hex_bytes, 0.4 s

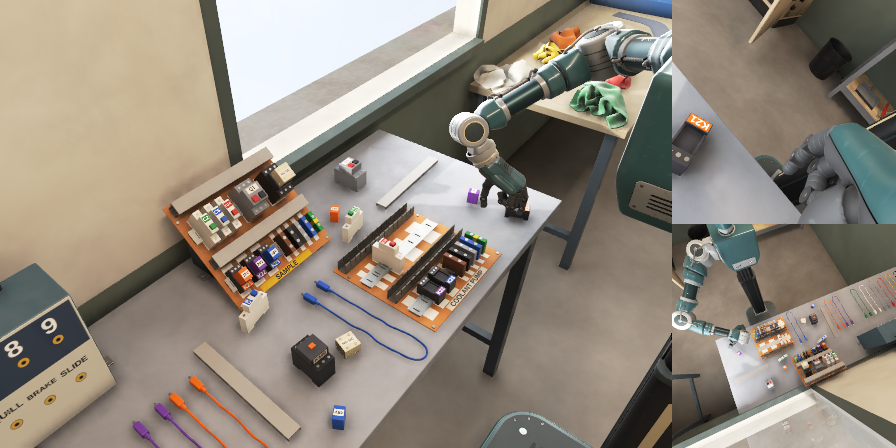R 375 793 973, -1 100 -1, 92 0 -39, 45, tips 15 6 124, 15 88 125, 7 44 74, -10 41 66, -21 39 59. Base. Camera 883, -2 65 76, 100 3 0

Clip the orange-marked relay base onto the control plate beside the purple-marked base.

BF498E90D80E8236D2874800800800800800800800800800800800800800800800800800800
